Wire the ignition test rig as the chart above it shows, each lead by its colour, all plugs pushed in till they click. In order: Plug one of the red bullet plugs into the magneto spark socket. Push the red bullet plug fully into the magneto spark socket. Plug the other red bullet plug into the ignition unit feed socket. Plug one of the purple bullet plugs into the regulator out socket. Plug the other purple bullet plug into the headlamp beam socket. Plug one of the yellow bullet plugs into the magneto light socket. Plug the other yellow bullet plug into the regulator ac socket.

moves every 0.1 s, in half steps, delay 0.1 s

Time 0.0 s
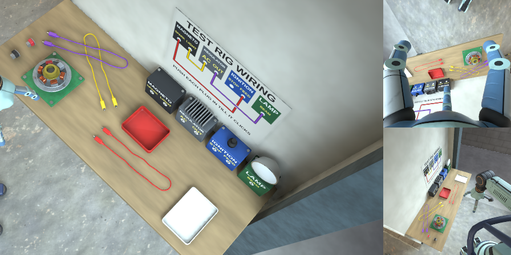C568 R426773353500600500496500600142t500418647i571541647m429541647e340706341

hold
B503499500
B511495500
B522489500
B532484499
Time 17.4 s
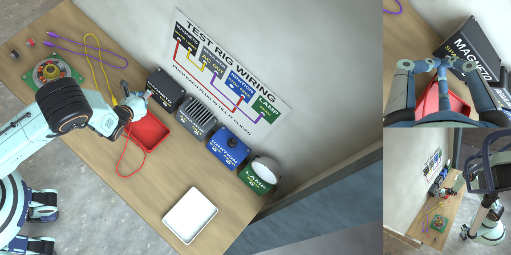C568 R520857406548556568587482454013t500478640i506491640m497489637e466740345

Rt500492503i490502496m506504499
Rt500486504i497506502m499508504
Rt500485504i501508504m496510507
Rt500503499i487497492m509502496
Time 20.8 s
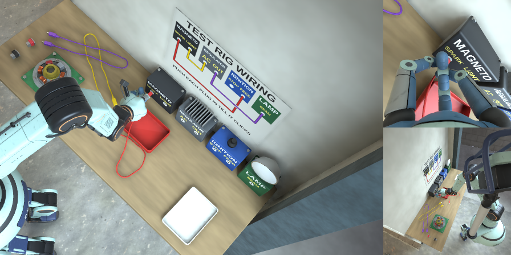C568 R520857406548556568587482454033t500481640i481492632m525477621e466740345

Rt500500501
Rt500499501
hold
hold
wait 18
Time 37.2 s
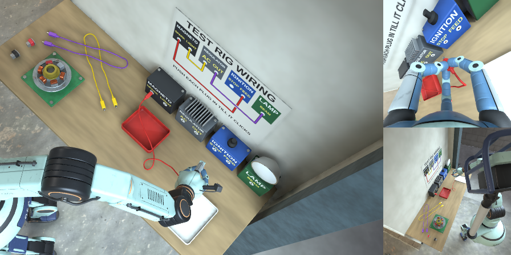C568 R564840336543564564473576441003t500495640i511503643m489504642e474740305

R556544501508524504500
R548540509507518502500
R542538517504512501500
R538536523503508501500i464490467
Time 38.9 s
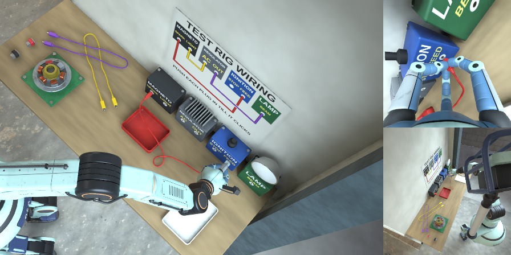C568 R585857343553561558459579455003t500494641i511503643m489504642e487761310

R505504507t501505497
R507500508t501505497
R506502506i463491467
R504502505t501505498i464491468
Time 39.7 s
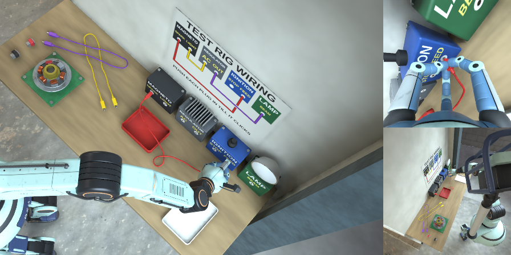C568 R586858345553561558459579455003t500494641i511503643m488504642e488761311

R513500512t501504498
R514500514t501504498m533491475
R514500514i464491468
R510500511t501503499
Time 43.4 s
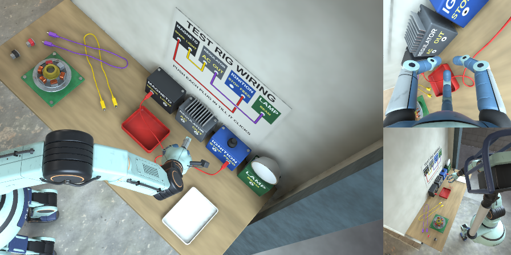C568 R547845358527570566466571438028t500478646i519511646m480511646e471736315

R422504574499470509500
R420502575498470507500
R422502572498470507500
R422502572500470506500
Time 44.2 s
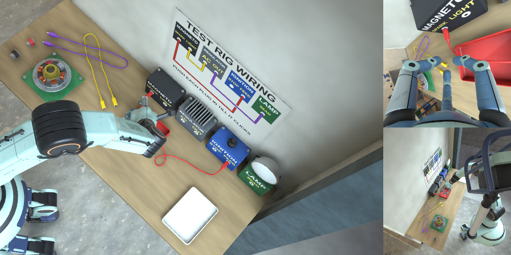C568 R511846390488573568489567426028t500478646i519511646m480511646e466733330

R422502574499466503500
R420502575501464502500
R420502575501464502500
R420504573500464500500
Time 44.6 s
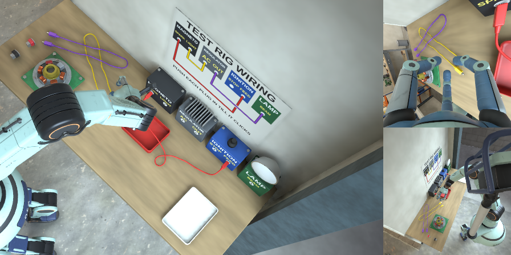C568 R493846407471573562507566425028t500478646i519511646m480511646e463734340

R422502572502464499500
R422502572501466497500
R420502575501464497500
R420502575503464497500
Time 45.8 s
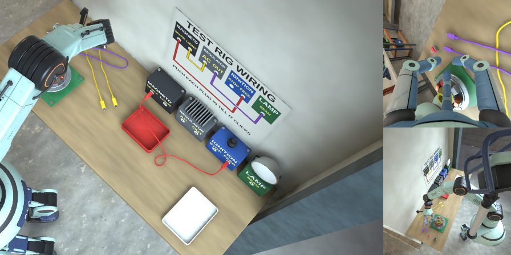C568 R441851453442576529563565457028t500478646i519511646m480511646e447748377

R484542516
R495534504502498499500
R500518500
hold
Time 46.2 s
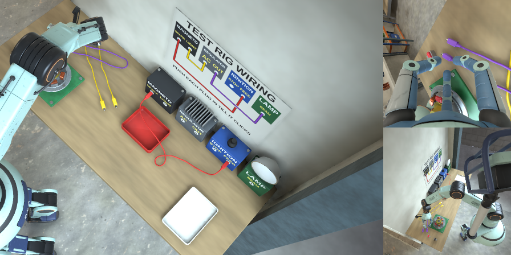C568 R438859456442576527566564461028t500478646i519511646m480511646e447753380

R502500499
hold
hold
hold
R489504504
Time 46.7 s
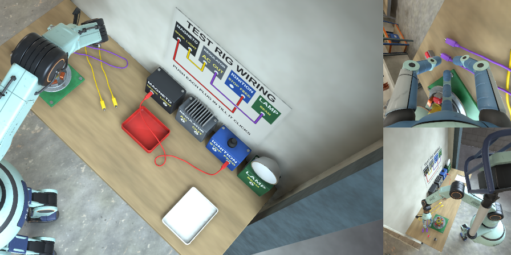C568 R438859456442576528566564461028t500478646i519511646m480511646e447753380

R475510509
R472518510498500501500
R473522507
R480522505
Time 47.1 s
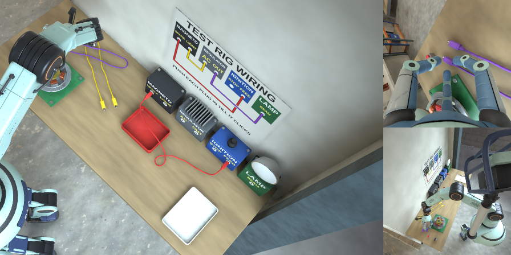C568 R434862458442576527565564460028t500478646i519511646m480511646e445754382

R491520503
R496512501
R498504501
hold
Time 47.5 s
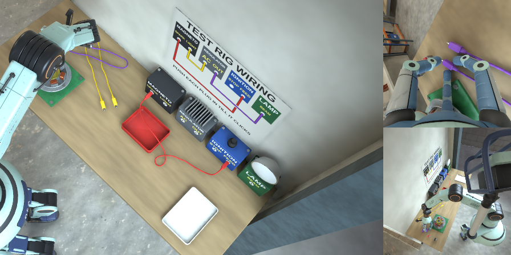C568 R432866458442576527565564460028t500478646i519511646m480511646e445756384

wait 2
R500504500
R500506500
R500506500
R500498500i501502501
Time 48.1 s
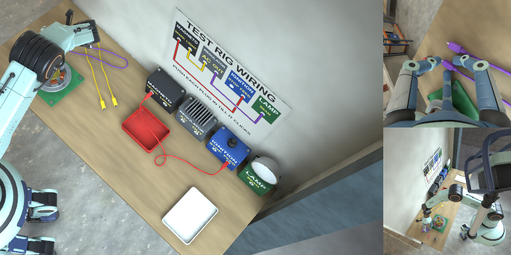C568 R432866458442576527565564460027t500478646i518510646m480511646e445757384

hold
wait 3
Ri501501501
R500502500t500501500i498499500m502499500
R498506501t500509497i488493495m512493495
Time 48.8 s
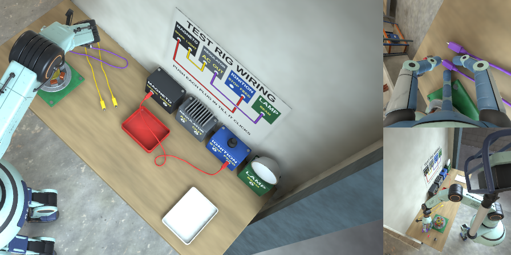C568 R432866458442576527565564460028t500478646i519511646m481511646e445757384

R497508499t500517492i479488488m521488488
R500506500t500524486i471484478m530483478
R500504500t500520487i471486477m529485477
R500502500t500510495i475490483m526490483
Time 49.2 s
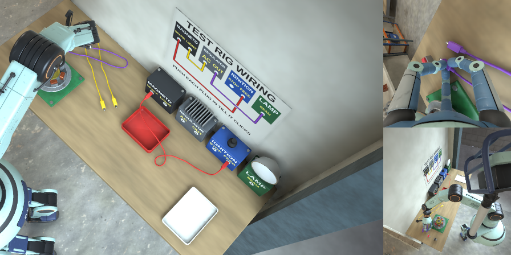C568 R431867458441576527565564460005t500493640i511502642m488503642e445757384

Rt500509496i476491483m526491482
Rt500510495i473490480m529490479
Rt500512493i471489477m531489476
Rt500512492i471489476m531489475
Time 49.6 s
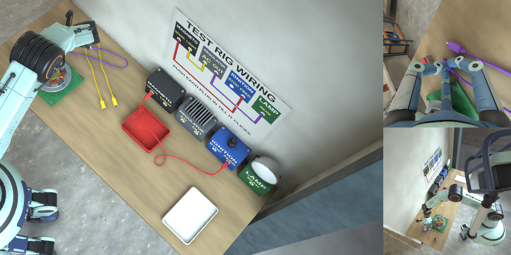C568 R431867458441576527565565460003t500494640i511502642m488502643e445757384

hold
hold
R500488500
R502470499499502498500t500511493i470489476m532490474
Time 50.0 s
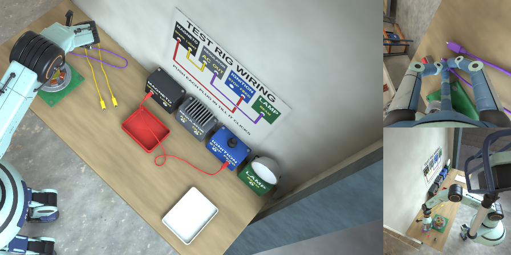C568 R431867458441576527565565460003t500495639i510502642m488502643e445757384

R509448490503506501500t500510494
R518432479505512502500
R535426462508520506500i470490476
R550432448509528507500
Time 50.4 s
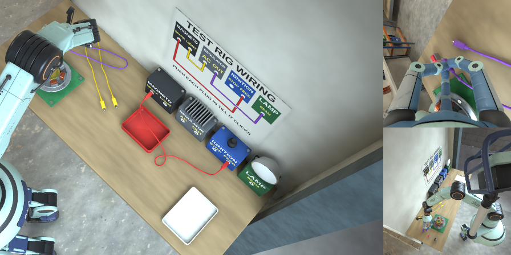C568 R433857456443575532563566458003t500495639i510502642m488502643e444749379

R561446438507532508500i469490475m533490473
R568462434503534508500t500509495
R570474433501536508500
R570480433501536508500
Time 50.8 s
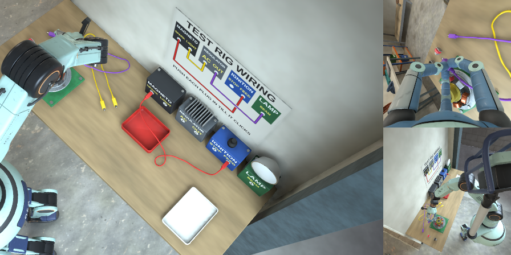C568 R446844444448570549548571449002t500495639i510502642m488503643e448736363

R570484433502536506500t500508495i469490474m534490472
R567486432502536506500
R569486431502538506500
R570486433501538504500t500507496i468490474
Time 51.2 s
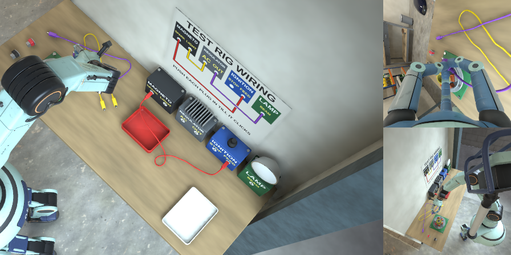C568 R464840427463566565525575438002t500495639i510503642m488503643e452728347

R568488434501536502500m535490471
R568490434500536500500i468490473
R570492435502536499500
R573494432502538499500t500506497
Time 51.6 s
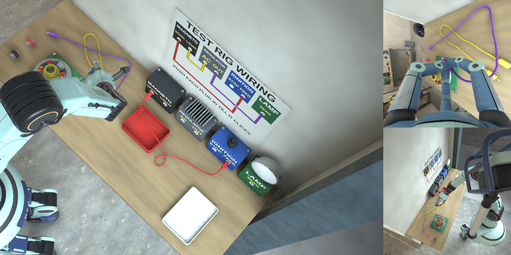C568 R477837414479565573508575435002t500495639i510503642m488503643e452725339

R574498433499538498500m535491470
R576500433499538498500
R578504434501536497500i467490472m536491470
R582508433501536497500t500505497
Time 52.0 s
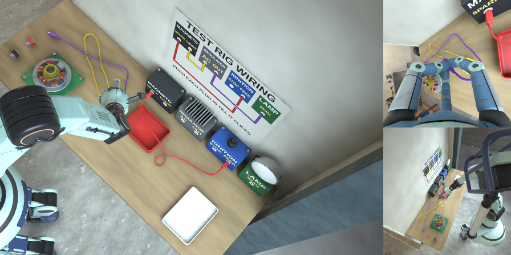C568 R495836399501564577490576436002t500495640i510503642m488503643e452723330

R584512432499536498500m536491469
R585516434499536496500t500505498
R586520438501534496500
R586524438501532496500t500504498
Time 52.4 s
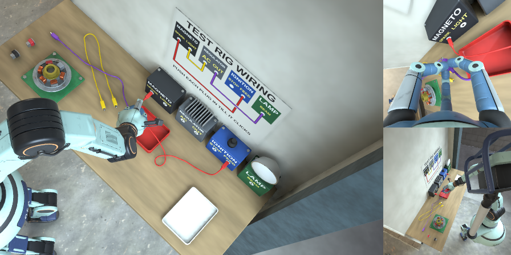C568 R516839383525564573473577442003t500495640i510503642m488503643e458726324

R585526440499532496500i466490471m537491468
R585526440499530496500
R582526445498528494500t500504498
R575526454498524494500
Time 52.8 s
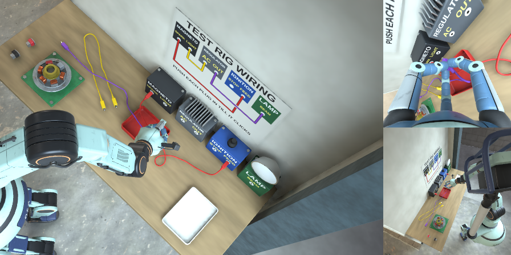C568 R533844370540563566463578449003t500495640i510503642m488503643e464730321

R565528468499518496500t500503499
R556528484499514496500
R549530500499510496500i466490470
R543532512501506497500
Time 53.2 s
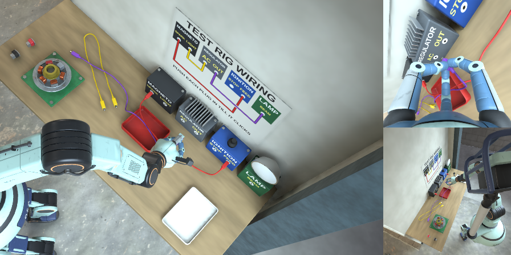C568 R548850362551562559459578454003t500495640i510502642m488503643e471737320

R532526518t500503499
R521520516499502498500t500502499m537492467
R510510509
R503504503
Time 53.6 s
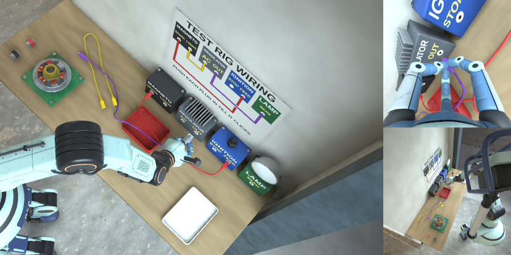C568 R555856365553561558458579455003t500495640i510502642m488503643e476744322

Rt500502500i466491471m537492468
hold
R501500502t500501500
R504500505i465491470
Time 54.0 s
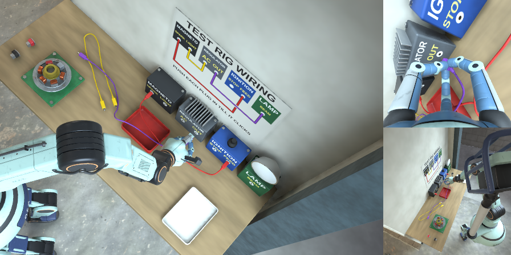C568 R555857366554561558458579455003t500494640i510502642m488503643e477744323

R509500507m538493467
R510500509i466491471
R510500509m537493468
R505504509
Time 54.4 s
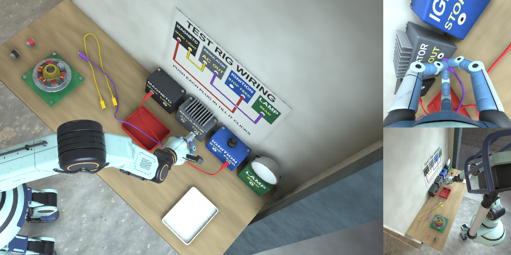C568 R557857367554561558458579455003t500494640i510502642m488503643e477745323

R503508508t500500501
R500506506m538493467
R500506506
R505504507i466492472m539493466
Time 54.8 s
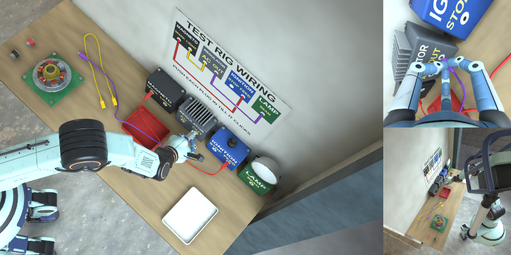C568 R558858369554561558458579455003t500494641i510503642m488503643e478746324

R508502510m538493466
R506502511m538493467
Ri466492473m537494469
hold
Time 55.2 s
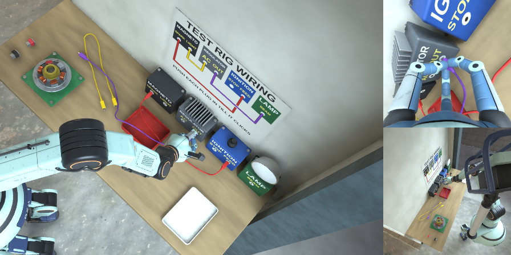C568 R558858370554561558458579455004t500494641i511503642m488503643e478747325

Rm537493468
R505502507
R508500510
R514500514i466493472
R514500516t500500501i466493473m536494470
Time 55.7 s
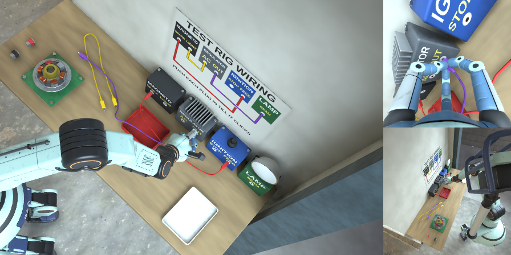C568 R559858370554562558458579455004t500494641i511503642m489504643e478747325

R514500516
hold
hold
Rt500499500
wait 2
R503500503t500499501
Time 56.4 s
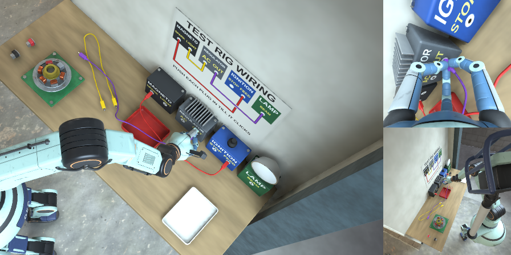C568 R560858371554562557458579455004t500494641i511504642m488505643e478747326

R497500497
R497500497i465492472
Ri464492471m538491467
hold
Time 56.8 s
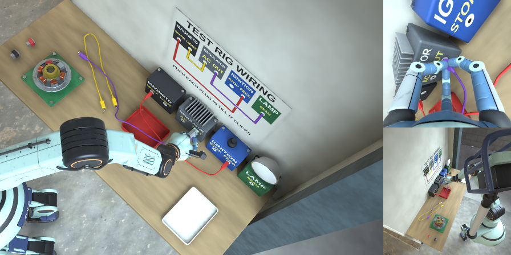C568 R559858371554561558458579455004t500493641i511504642m488504643e478747325

Rm537492468
Ri471491478m531491475
Ri489498495m511497494
Rt500499500i501501500m499501500
R497498499t500497500i503502500m498502500
Rt500495500i503502500m497503500
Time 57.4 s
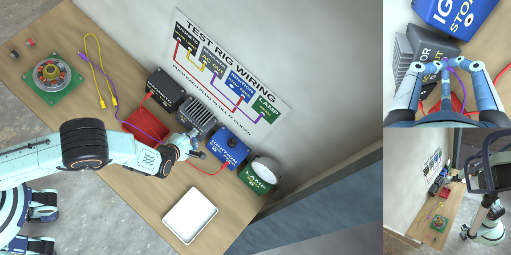C568 R559858371554561558458579455006t500492642i512503643m487503643e478747325

Rt500496500i502502500
hold
Rt500495502i501502501m499502501
R499498498t500493503i503504502m498503502
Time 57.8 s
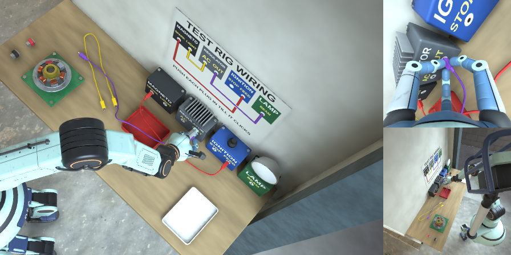C568 R559858370554561558458579455015t500487642i515506643m484506643e478747325

R493490492t500492504i504504503m497504503
R486478484t500494503i504504503
R475468473500498500500m498503502
R467460467500496500500i501501501m499501501
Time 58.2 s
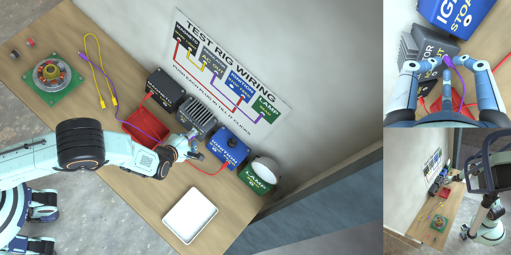C568 R557854368554561558459579455026t500479646i519510646m482510646e477744324

R451456471498490501500
R434458481499480503500
R424472514499472504500
R419488548500466506500
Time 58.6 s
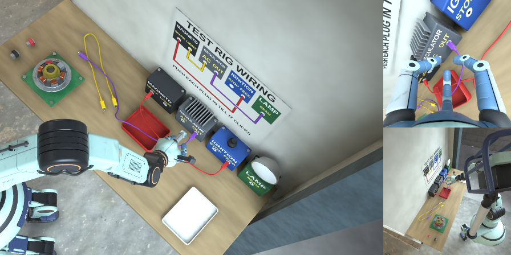C568 R544845363547562563463578450028t500478646i519511647m481511647e469734319

R422500566500462506500
R425506571500460506500
R426506573500460506500
R429504570499462504500
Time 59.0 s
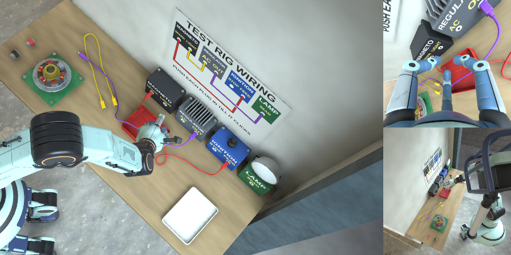C568 R527845377526564573475577441028t500478646i519511647m481511647e466731322

R430504567501462504500
R432504566501460504500
R434504566501460504500
R436504565499462503500
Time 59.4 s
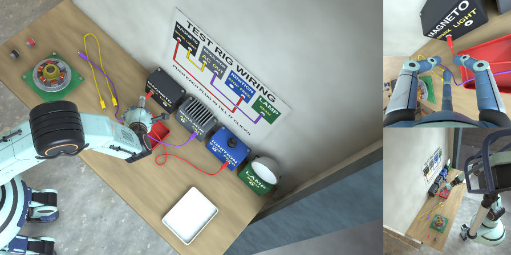C568 R511846392503564577491577436028t500478646i519511647m481511647e465732328

R437504563499462503500
R439504560501462502500
R440504559500462500500
R442504559499464498500
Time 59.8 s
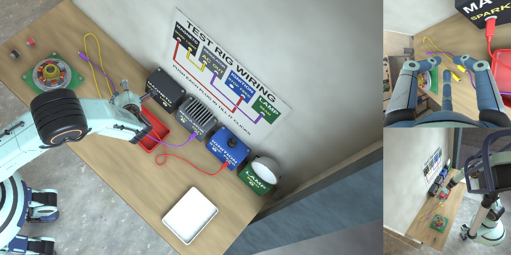C568 R497847406480565574509576436028t500478646i519511647m481511647e465734336

R442502559499464498500
R440504559499462498500
R442504557499462496500
R444502556499464496500
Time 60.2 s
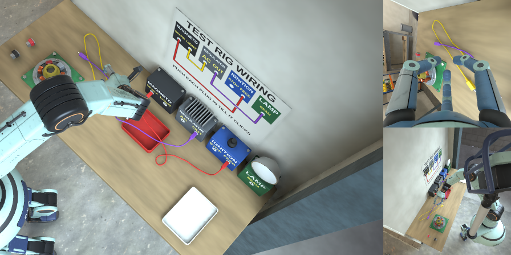C568 R483848418462566565528575440028t500478646i519511647m481511647e464738345

R444504558498464494500
R447508559500464494500
R455516558500466494500
R465524557498470494500
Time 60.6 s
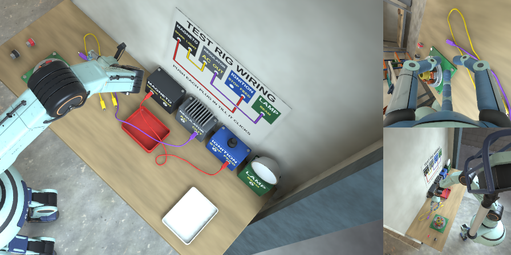C568 R471849431448569551547573450028t500478646i519511647m481511647e461742356

R483536553499478496500
R501542544501488497500
R511538530
R512528517
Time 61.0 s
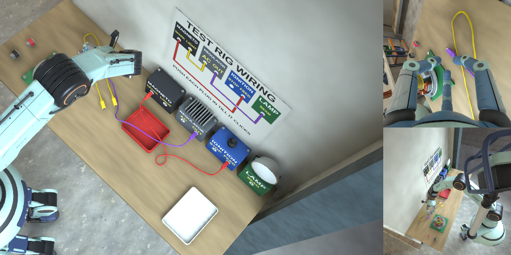C568 R469858442443571543556571457028t500478646i519511647m481511647e463754368

R509514507
hold
R500500500
hold
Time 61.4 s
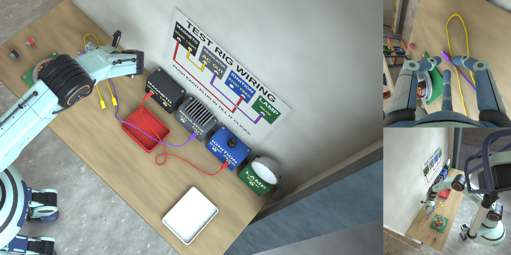C568 R470860443444570543556571457028t500478646i519511647m481511647e463756368

R498500501
R489502506
R477506512499500498500
R464510519
R457510522
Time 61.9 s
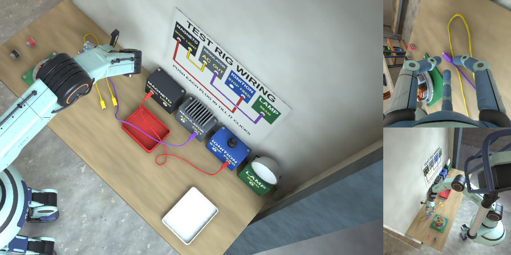C568 R467861444444571543556571456028t500478646i519511647m481511647e462756370

R462508518
R473506514
R482510510502502499500
R486516507
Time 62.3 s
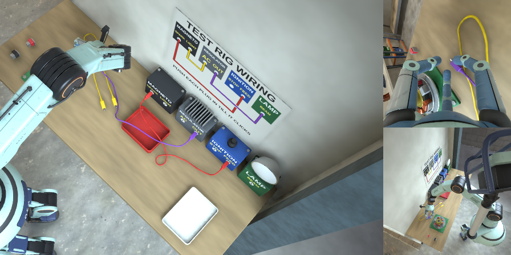C568 R460862448444571543556570456028t500478646i519511647m481511647e459755373

R492516503500500500500
R500512500
R509506495
R514502491
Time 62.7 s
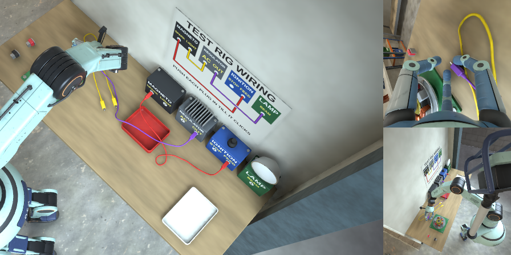C568 R458865449445571543556570456028t500478646i519511647m481511647e459757374

R517500488
R517500488i500501500
R516500492
R511500496
